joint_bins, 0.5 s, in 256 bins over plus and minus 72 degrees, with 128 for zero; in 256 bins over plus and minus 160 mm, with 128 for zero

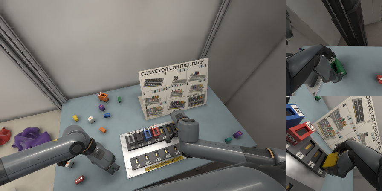R joints -4 64 -53 128 -14 -70 65, 392 -262 958, 2 -35 -94, 100 7 0, 49, tips 17 15 124, 27 81 125, 6 81 125, -14 43 56. L joints 26 67 -69 130 83 -57 -72, 270 126 938, -1 0 -100, 60 80 0, 58, tips 17 -10 123, 27 -83 125, 6 -85 124, -13 -40 66. Torso joints 850. Base. Camera 124 -15 1598, 60 -13 -79, -20 -98 0

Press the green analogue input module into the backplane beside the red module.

128 127 127 126 127 129 128 91 128 128 128 128 128 128 128 128 128 128 128 128 128 127 127 126 127 128 127 125 128 121 128 128 132 128 128 132 128 128 128 128 128 128 128 128
